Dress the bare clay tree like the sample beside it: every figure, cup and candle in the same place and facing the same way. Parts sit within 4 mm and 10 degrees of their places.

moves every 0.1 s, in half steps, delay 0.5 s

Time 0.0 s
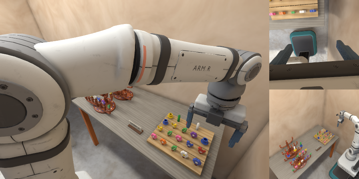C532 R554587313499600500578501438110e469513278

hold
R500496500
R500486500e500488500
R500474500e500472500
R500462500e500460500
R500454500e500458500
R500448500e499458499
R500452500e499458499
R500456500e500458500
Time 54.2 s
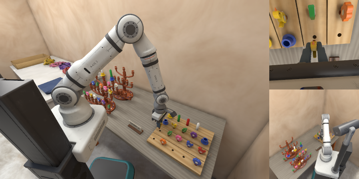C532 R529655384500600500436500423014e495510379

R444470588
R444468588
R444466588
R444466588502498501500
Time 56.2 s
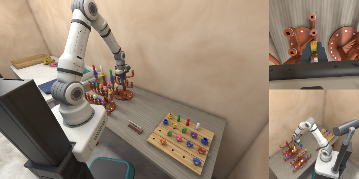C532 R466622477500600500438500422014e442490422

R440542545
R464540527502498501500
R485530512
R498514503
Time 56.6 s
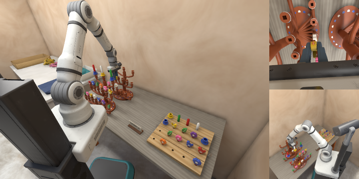C532 R448620492500600500438500422014e433492429

hold
hold
hold
hold
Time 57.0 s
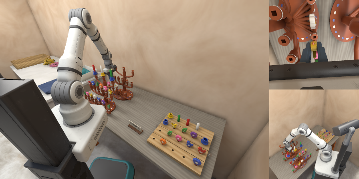C532 R437629500500600500438500421014e427499438

R498512499
R497522498
R497528498
R498526499
R500526500
R500526500
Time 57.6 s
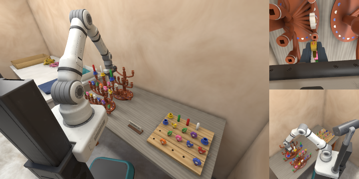C532 R437630500500600500438500421014e427500439

R501526498
R500524500
R500514500
hold
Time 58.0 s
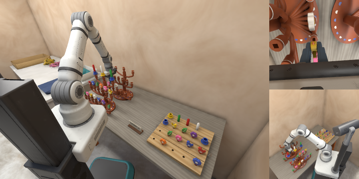C532 R436635500500600500438500421014e428503442

hold
R500500500500500500515
R500500500
hold
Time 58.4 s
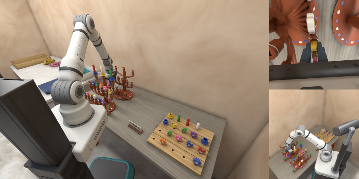C532 R436641500500600500438500421014e428506445

hold
hold
hold
R500494500
R500470500
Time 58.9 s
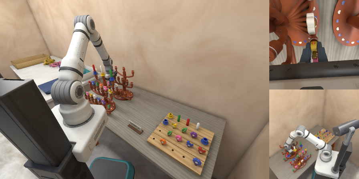C532 R436642500500600500438500421016e428507445

R502444497
R517440485
R536454473500500500505
R559472457
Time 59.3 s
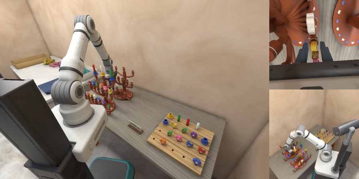C532 R436642500500600500438500421029e428507445

R578486441
R586496432
R587502430498500499500
R584506428
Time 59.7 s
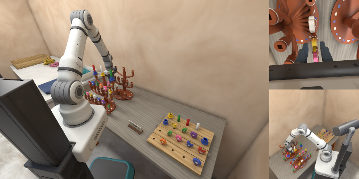C532 R439631498500600500438500421029e428501440

R581508426
R578508422
R575510420498502499500
R572514418
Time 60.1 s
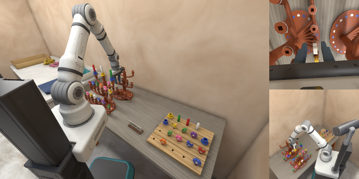C532 R456628485500600500438500421034e436495432

R570514417
R569514414
R569514414
R567512414
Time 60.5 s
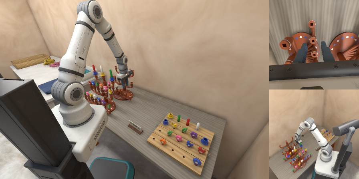C532 R473630469500600500438500421034e447493424

R567512414
R568512413
R568512413
R568512413498502499500
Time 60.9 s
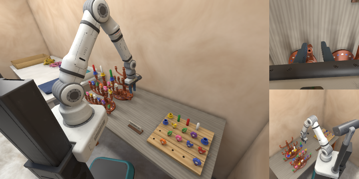C532 R489633450500600500438500422034e457493417

R568512413
R567512414
R567512414
R568512413
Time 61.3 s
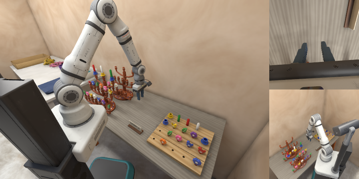C532 R504636431499600500438500422034e467494407

R568514413
R568516415
R567516414
R568514413498502499500
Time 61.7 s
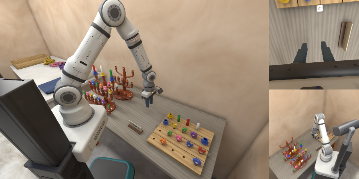C532 R518639412499600500437500422034e477496397

R568512413
R568510415
R568508415
R569508414
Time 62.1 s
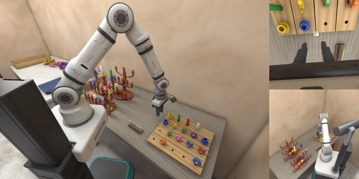C532 R533642393499600500437500422034e486501385

R567508414
R562512421
R556518431
R536522454
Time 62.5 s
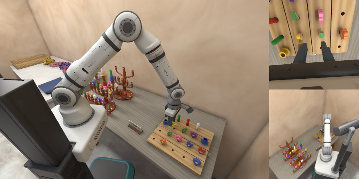C532 R548645375499600500436500423034e494508374

R517522477
R507512493
hold
R500500500
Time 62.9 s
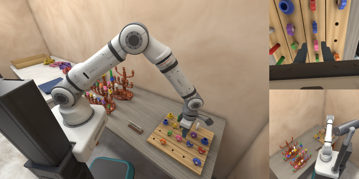C532 R562647357499600500436500423034e500517363

hold
hold
hold
R501516503
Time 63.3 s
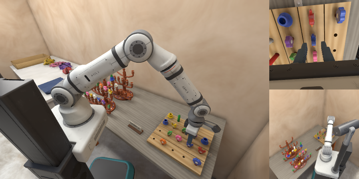C532 R566651352500600500436500423034e503523359

R501534503
R501548503
R501550503
R502542501
R500528500
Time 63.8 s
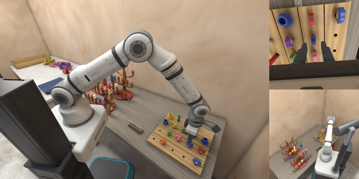C532 R566651352500600500436500423034e503523359

R498514499
R500502500
hold
R500500500500502500466
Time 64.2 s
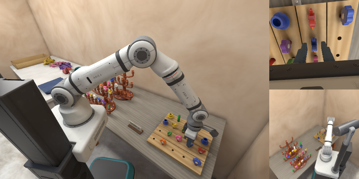C532 R566660353500600500436500423034e507529359

R500500500
hold
hold
hold
hold
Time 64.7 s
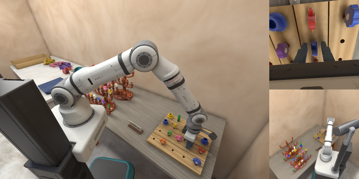C532 R566664353500600500436500423034e508532359

R500496500
R500478500
R498456503
R496440521
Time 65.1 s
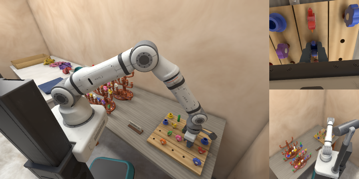C532 R566664353500600500436500424014e508532359

R495436542500496500500
R488446563500486500500
R478460576500474500500
R472474570500466500500
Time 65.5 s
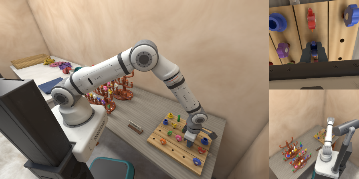C532 R566662353500600500436500423014e507531359

R470482559502464501500
R467488552502462501500
R463490550499462502500
R460490548499462502500
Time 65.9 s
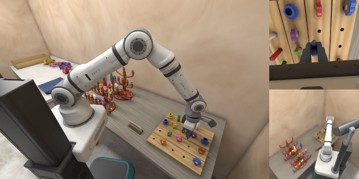C532 R565650361500600500439500421014e503521364

R459490545500462500500
R456492543500464500500
R455492545500464500500
R457494546500462500500
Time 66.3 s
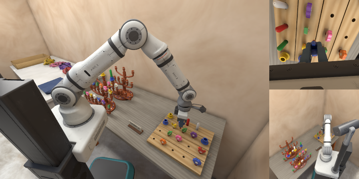C532 R558645374500600500463500407014e498514372

R458494544500462500500
R458494544501462503500
R457492546501462503500
R458492547500464500500
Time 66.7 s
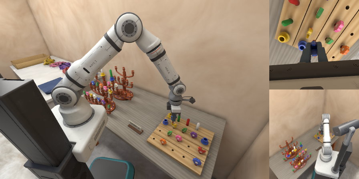C532 R549643385500600500490500400014e494509378

R458492547500464500500
R460492548500462500500
R460494548500462500500
R461492546500462500500
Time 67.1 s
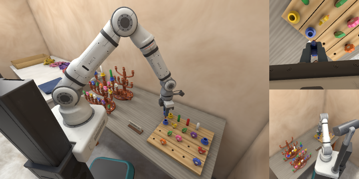C532 R540642394500600500520500402014e489504384

R459492545500462500500
R458492547502464501500
R460492548502464501500
R460490548500462500500
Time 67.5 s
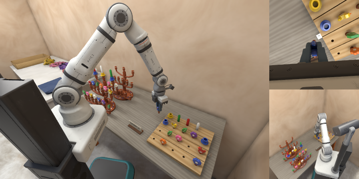C532 R531640405500600500546500411014e484501390

R457492546499462502500
R457492546499462502500
R459492545500462500500
R459490545500464500500
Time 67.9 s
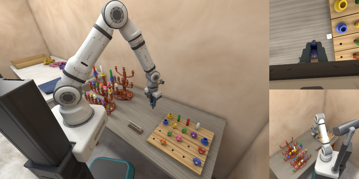C532 R522639415500600500570500428014e479498396

R459490545502464501500
R458492547502462501500
R458494547500462500500
R460494548500462500500
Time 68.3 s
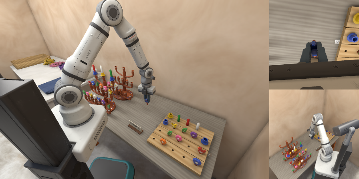C532 R512637425500600499587500451014e473496402

R460494548500462500500
R461494546500464500500
R460494548500464500500
R462494549500462500500
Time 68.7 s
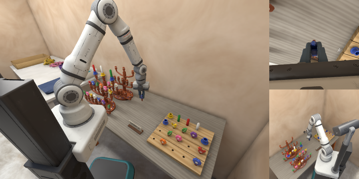C532 R503635435500600500598500478014e467494408

R462492549502462501500
R462492549502462501500
R461492546500462500500
R459492545500464500500
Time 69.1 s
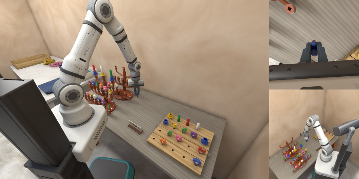C532 R494634446500600499600500506014e461493413

R459490545500464500500
R458488544500462500500
R455488545500462500500
R451488547500464500500
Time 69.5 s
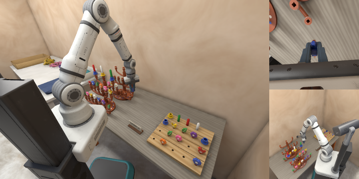C532 R486632457500600500594500535014e455493418

R446486551501466503500
R438490556501476503500
R438496556500488500500
R455508540
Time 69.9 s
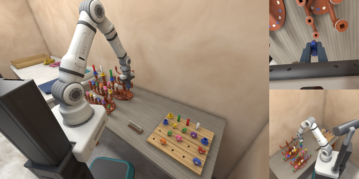C532 R477630467501600500580500560014e449493422

R477516521
R493512507502500501500
hold
hold
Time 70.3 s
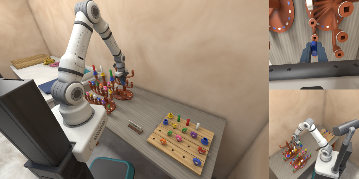C532 R465628478500600500563500577014e442493427

hold
R499510497
R497520493
R498526496
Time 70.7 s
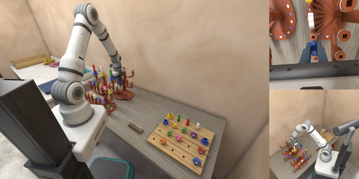C532 R458630484500600500562500578014e439496431

R500526500
R500526500
R500526500
R500526500
